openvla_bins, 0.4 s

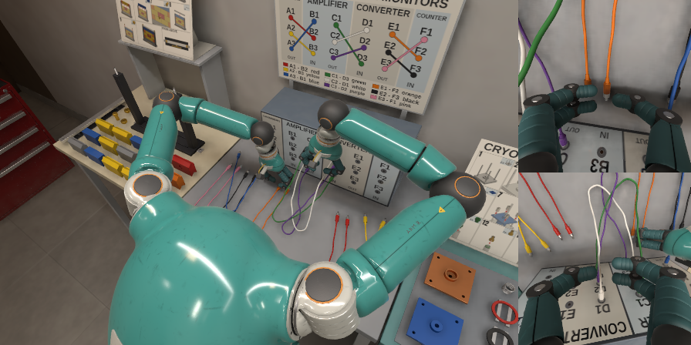R 180 -8 914, 4 53 84, -85 -43 31, 18, tips 0 -18 130, 12 17 131, -12 17 131. L 67 37 1085, 25 65 72, -81 -27 52, 19, tips 0 18 130, 12 -17 131, -12 -17 130. Base. Camera 868, -10 -67 -74

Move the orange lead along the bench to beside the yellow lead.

128 128 128 128 128 128 37 128 128 128 128 128 128 128 128 128 128 142 144 124 123 130 38 128 128 128 128 128 128 128 128 128 128 128 128
